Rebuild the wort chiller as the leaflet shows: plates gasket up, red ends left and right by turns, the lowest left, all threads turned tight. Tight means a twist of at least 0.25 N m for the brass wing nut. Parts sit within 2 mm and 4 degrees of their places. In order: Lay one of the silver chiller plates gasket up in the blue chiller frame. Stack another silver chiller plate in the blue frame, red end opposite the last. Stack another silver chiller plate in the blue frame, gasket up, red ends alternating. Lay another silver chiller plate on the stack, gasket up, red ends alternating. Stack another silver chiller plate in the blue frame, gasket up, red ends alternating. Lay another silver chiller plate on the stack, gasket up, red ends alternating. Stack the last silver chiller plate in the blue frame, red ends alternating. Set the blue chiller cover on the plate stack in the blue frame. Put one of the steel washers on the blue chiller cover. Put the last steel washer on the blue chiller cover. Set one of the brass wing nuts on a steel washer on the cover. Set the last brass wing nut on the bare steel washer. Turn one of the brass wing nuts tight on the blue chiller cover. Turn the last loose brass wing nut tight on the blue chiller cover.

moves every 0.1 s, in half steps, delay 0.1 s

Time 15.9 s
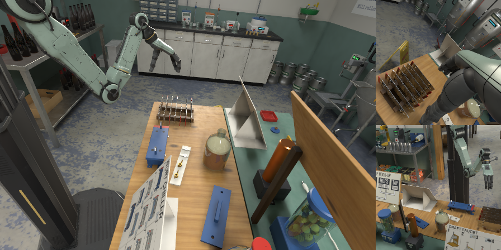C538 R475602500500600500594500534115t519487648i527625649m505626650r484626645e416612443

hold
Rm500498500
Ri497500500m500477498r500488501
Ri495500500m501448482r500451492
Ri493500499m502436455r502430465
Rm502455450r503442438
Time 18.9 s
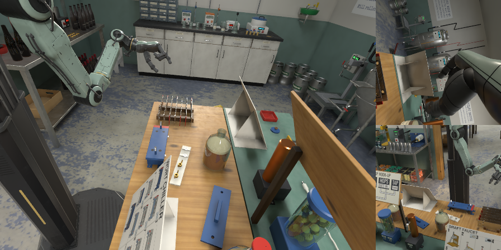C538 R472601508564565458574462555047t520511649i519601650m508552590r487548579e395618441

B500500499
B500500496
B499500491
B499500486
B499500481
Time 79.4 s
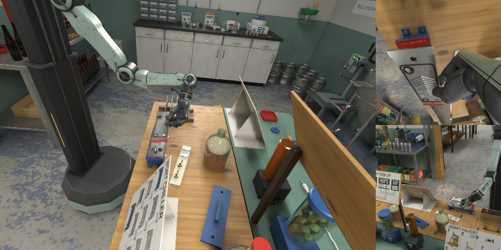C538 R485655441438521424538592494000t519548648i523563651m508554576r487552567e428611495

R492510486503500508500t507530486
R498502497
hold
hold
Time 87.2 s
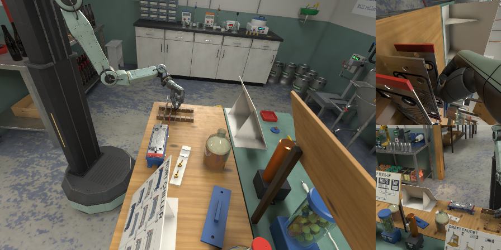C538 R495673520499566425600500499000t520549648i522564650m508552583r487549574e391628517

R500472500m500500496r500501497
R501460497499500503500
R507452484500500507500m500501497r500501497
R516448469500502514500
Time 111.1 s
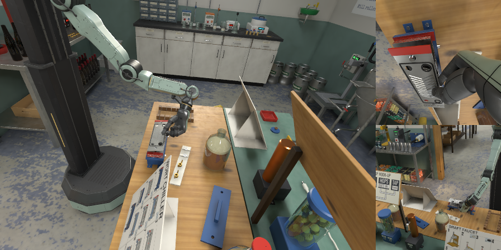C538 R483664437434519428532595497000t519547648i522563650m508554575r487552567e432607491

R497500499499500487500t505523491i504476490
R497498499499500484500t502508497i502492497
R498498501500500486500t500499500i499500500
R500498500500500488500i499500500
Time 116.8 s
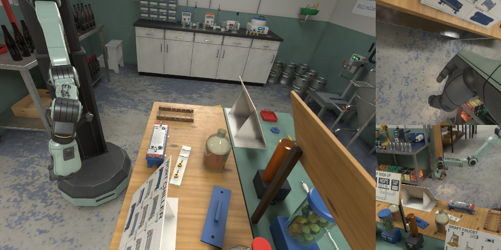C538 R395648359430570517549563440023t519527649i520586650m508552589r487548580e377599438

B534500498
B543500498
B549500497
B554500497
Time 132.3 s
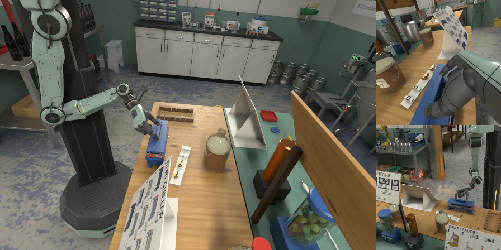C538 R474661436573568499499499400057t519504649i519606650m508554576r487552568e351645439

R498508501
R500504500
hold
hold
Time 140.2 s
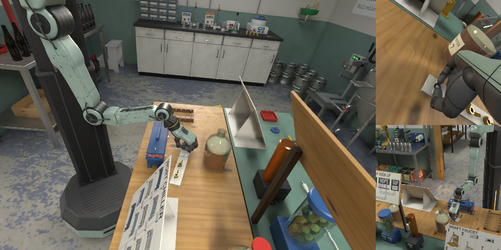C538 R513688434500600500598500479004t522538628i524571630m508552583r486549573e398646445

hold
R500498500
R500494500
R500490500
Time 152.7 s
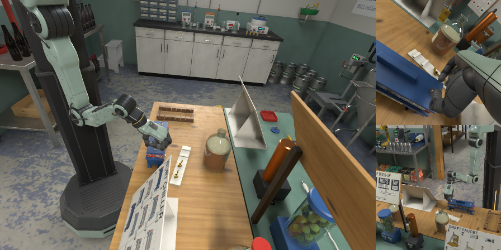C538 R479663410499600500600501496013t522534629i523579631m508553589r487549579e382648443

R586500494499518506500
R587522495498518501500
R578546496498516497500
R559566492497512495500
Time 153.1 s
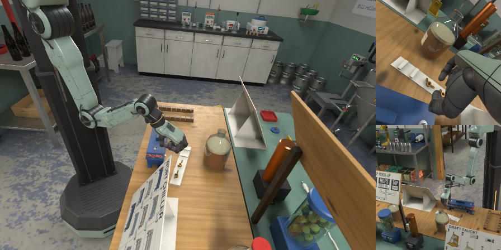C538 R497665408496600500598504483016t522532629i523581631m508553589r487549579e397646438

R539578487499510494500
R523570488500508493500
R510552489501506494500
R503530493
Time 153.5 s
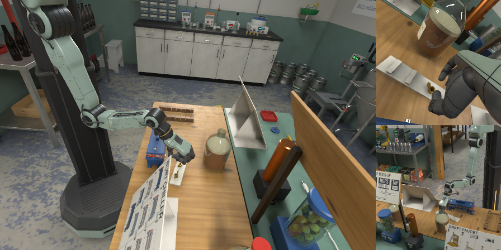C538 R505680406499600500597501476016t522532629i523581631m508553589r487549579e398645439

R499512498
hold
R499500498499500498500
hold
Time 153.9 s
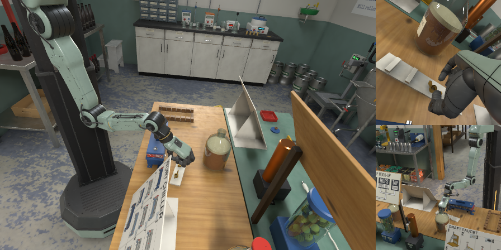C538 R505683406500600500597500475016t522532629i523581631m508553589r487549579e397645439

hold
R500504500
R500506500
R500512500
R500518500
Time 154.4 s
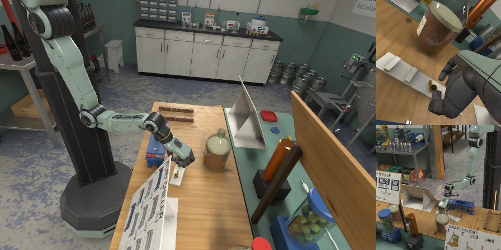C538 R505684405500600500597500475016t522532629i523581631m508553589r487549579e397645439

R500520500
R500520500t500501500i500499500
R500518500t500504500i500496500
R500512500t500505500i500495500
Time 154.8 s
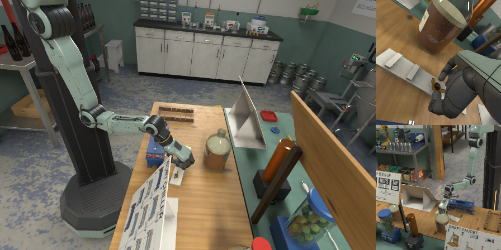C538 R506688405500600500597500475016t522532629i523581631m508553589r487549579e396646439

Ri500495500
R498502501i501495500
Rt500501500i501495500
Rt500502500i501495500
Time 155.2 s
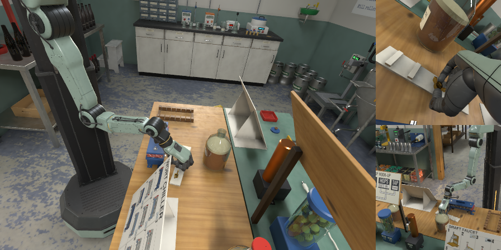C538 R505689405500600500597500475008t522537629i524575631m508553589r487549579e396646439

Rt500503500i500495500
Rt500500499i500498499
R500498500t501503497i501496497m500500497r500500497
R500496500t501507496i502493495m500500496r500500496
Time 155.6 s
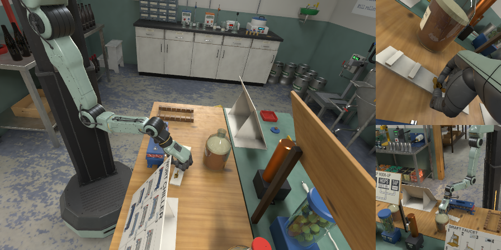C538 R505689405500600500597500475006t522537629i524571631m508553589r487549579e396646439

R500492500i501493496
R500482504500498500500t500509497i501492497m500500496r500500497
R500472514501496502500m500500496r500500497
R500462533501494502500m500500496r500500497
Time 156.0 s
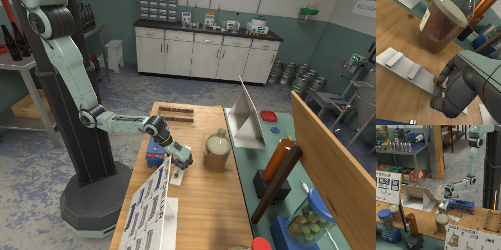C538 R505686406500600500597500476004t522539628i524570630m508553584r487549575e396646439

R499452555501490502500t501508497i502491496m500500496r500501497
R492446571502490503500
R486446579502490503500m500500497r500501497
R479448584499492503500m500501497r500501497
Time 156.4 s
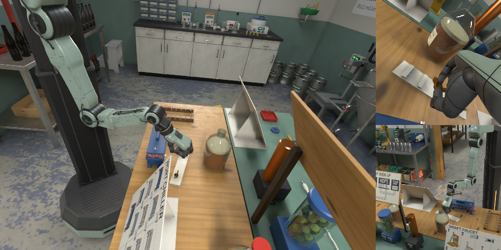C538 R505677417499600500598501482004t522539628i525570631m508553579r487549571e396646441

R473452585
R467456584501498502500m500501498r500501498
R460460584501496502500
R449468581500494500500
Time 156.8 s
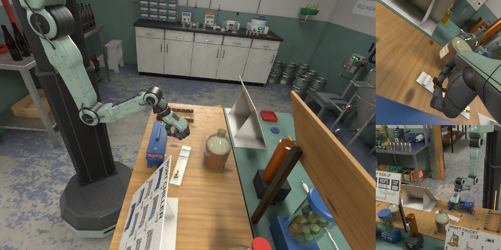C538 R499666436498600499599502485004t522539628i525570631m508554576r486551568e393647445

R440476578502494499500
R434486572502490499500
R432498561502488499500
R441504546503488501500
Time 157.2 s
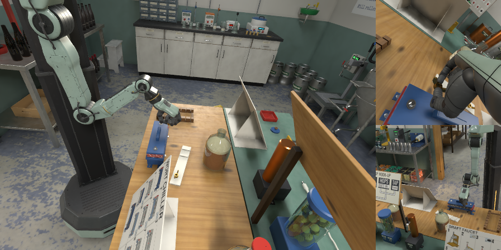C538 R484660454500600499600500492004t522539628i525570631m508554576r486551567e379648448

R457506529503488501500
R475506516
hold
hold
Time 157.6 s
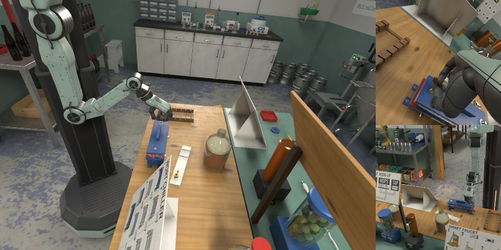C538 R476661460500600499600500498004t522539628i525570631m508554576r486551567e372648447

hold
hold
R499502498499500498500
R499504498498500497500
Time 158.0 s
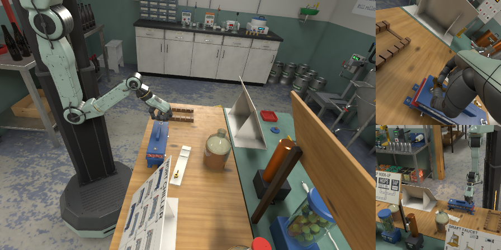C538 R476662460500600500600500498004t522539628i525570631m508554576r486551567e372648447

R499508498497500495500
R499512498497500495500
R500512500
R500514500501500497500
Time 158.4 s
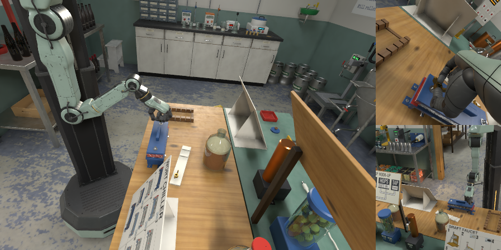C538 R476663460503600498600497498004t522539628i525570631m508554576r486551567e369648447

R500514500
R500512500
R500508500t502507498i501491495r500501500
R500506500t502506498i501493496
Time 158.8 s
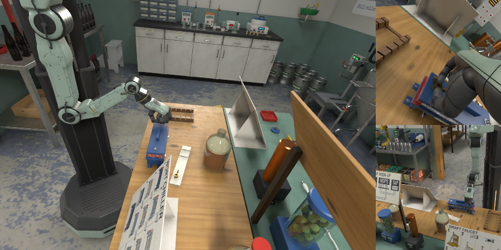C538 R476666460504600498600496498004t522539628i525570631m508554576r486551567e367648446

Rt500502499i500498499r499500500
R499506498t499500500i500500501r500499500
Ri500501501
Rt500499500i500501500
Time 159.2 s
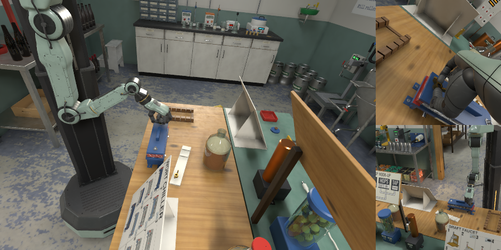C538 R476667460505600498600495498005t522538628i525571631m508554576r486551567e366648446

R500502500t500499500i500501500
Rt500496500i500503499
Rt500493500i499509499m500499504r500499503
Rt501495500i499508499m500498508r500499506
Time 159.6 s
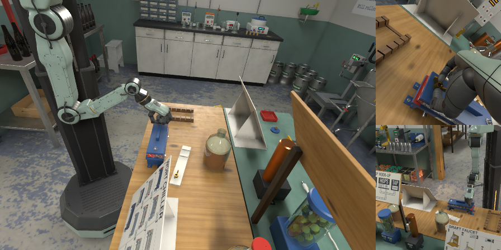C538 R476667460504600498600496498008t522536628i525573631m508554576r486551567e366648446

Rt500499500i499504500m500498509r500499506
Rt500502500m499500508r500499507
Rm499500506r500499506
Rm500500503r500499505
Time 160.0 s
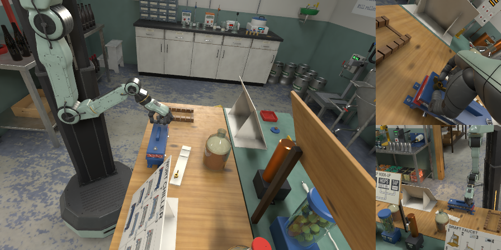C538 R476667460504600498600495498014t522532628i523580630m508552586r487549576e366648446

Rm500501504
Rm500501504
hold
R500496500m500500503
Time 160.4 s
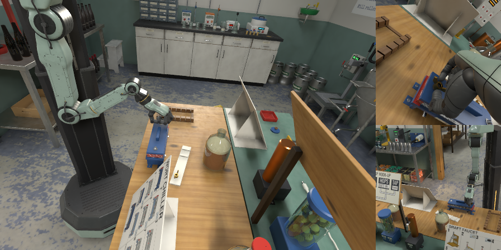C538 R476667460504600498600496498014t522533628i523580630m508553590r487548580e366648446

R499486498t500499500i499501500
R503472493m500499500
R508462483i500501500m500500498
R522460463501500502500
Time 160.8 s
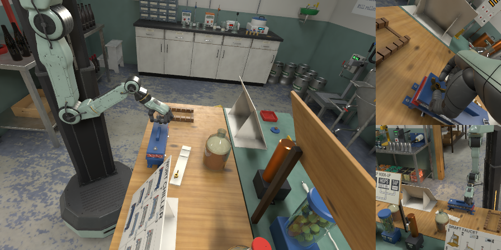C538 R476664459504600498600496498015t522533628i523580630m508553592r487548580e368648447

R532464442501502506500
R544474423501502506500
R551486412503502505500
R553500408
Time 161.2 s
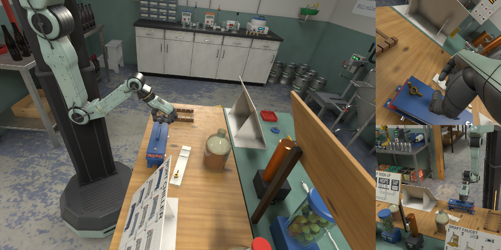C538 R483656447502600499600498497015t522532628i523581630m508553590r487548580e381648447

R552514409
R547526409498502501500
R545534410
R542544412
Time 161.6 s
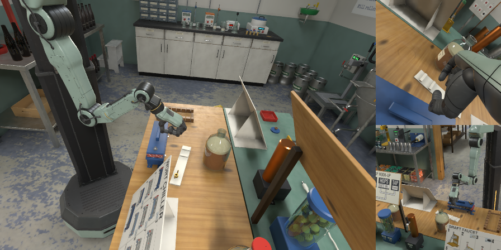C538 R496660424499600501600501496015t522532628i523581630m508553590r487548580e396646441

R536550414499502498500
R526554413499504498500
R517558414499506498500
R506560419496506498500
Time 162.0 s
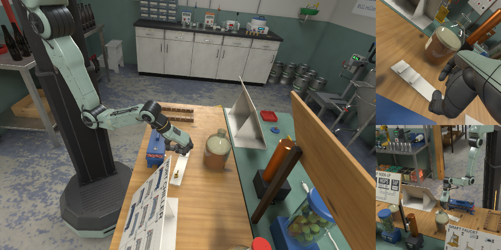C538 R502669407499600501600501495015t522532628i523581630m508553590r487548580e400644436

R496556429496506498500
R491544447499506498500
R490528466499504498500
R495514484
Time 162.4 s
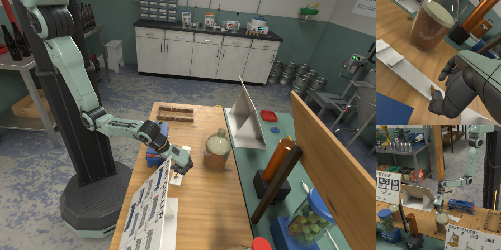C538 R502681391499600501600501491015t522532628i523581630m508553590r487548580e401644432

R499504498497502499500
hold
hold
R500504500
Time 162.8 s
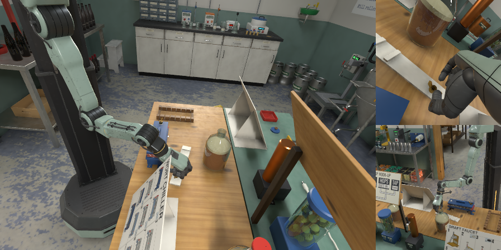C538 R502683389500600500599500490015t522532628i523581630m508553590r487548580e400644432

R500510500
R498516501
R498520501
R500520500
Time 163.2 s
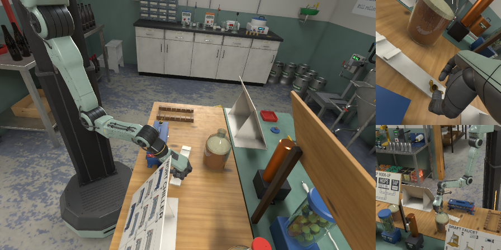C538 R502685389500600500599500490015t522532628i523581630m508553590r487548580e400644432

R500518500t500501500i500498500
R500514500t500504500i500495500
R500510500
Rt500504500i500495500
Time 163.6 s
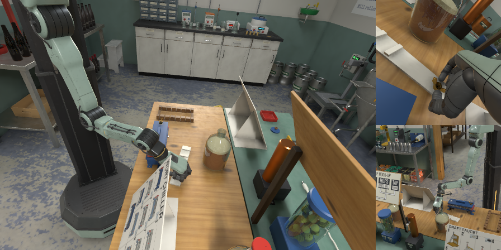C538 R502689389500600500599500490011t522535628i523578631m508553590r487548580e399644432

R498502501i501495500
Ri501495500
Rt500502500i501495500
Rt500498500i500499500
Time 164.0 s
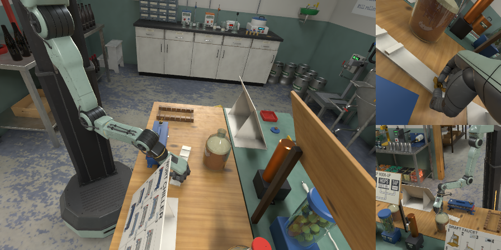C538 R502689389500600500599500490006t522537628i524573631m508553590r487548580e399644432

Rt500501499i500498498m500500499r500500499
R500498500t501505498i501495497m500499496r500500497
R500494500t501508497i501493496r500500496
R500488500m500500496r500500496
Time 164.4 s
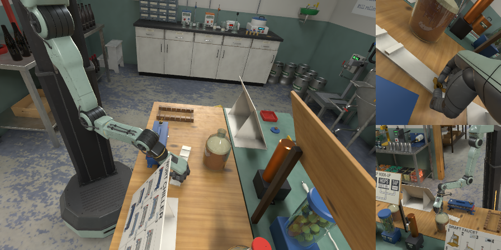C538 R502689389500600500599500490005t522538628i524571630m508552588r487548578e399644432

R497480502t501508497i501492497m500500496r500500497
R490468506501498502500m500500496r500500497
R477452512m500500496r500501497
R466436517499496503500i502492496m500500496r500501497
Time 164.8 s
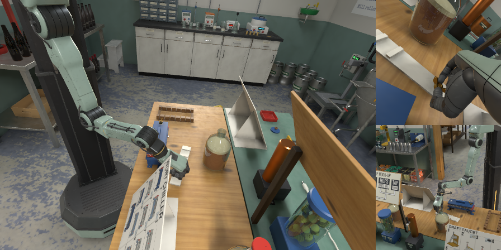C538 R500683390500600500600500491003t522539628i524570630m508552582r487548573e398644433

R457428522499494503500m500500496r500501497
R452426525501494502500
R444436535501496502500m500501497r500501497
R440450544500496500500
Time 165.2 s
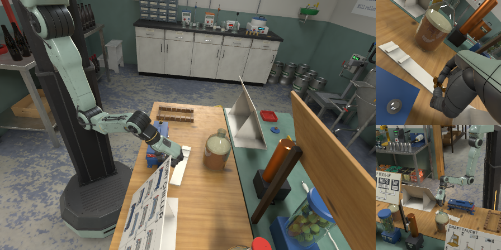C538 R490668395499600499600500494003t523539628i525570631m508552578r487550570e393646436

R441468556502494499500
R444484558503494501500m500501499r500502499
R459496547
R474502530501498502500
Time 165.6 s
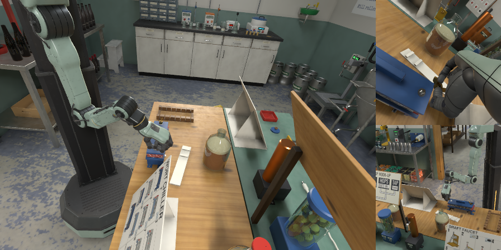C538 R477661407501600499600499498004t523539628i525570631m508554576r486552567e383648443

R488502515
hold
hold
hold
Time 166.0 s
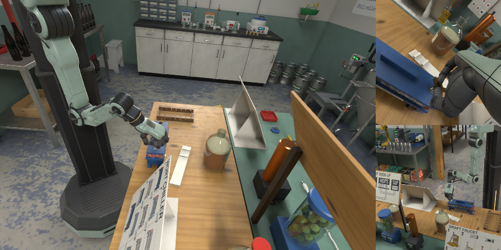C538 R475662410500600499600500498004t523539628i525570631m508554575r486552567e381648444

R500502500
R500504500501500497500
R500508500499500494500
R498510501497500495500
